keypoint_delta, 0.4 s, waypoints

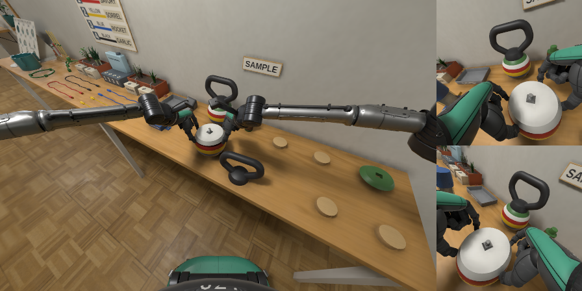R 20 408 425, -33 94 0, 6 2 100, 39, tips 12 10 124, 15 83 125, 6 44 67, -10 41 59, -22 41 54. L -87 408 429, 35 94 -4, -6 -2 -100, 36, tips 11 -12 124, 13 -83 125, 7 -43 67, -10 -41 60, -21 -41 54. Base. Head 0 41. Camera 499, 0 75 67, 100 0 0

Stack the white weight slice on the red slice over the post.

R508504499499499494499500504t504495501i501505501m500500506r501499503l501499503 L492504500500499492501500506t504506501i502495501m500500506r500501503l500501504 B500500500
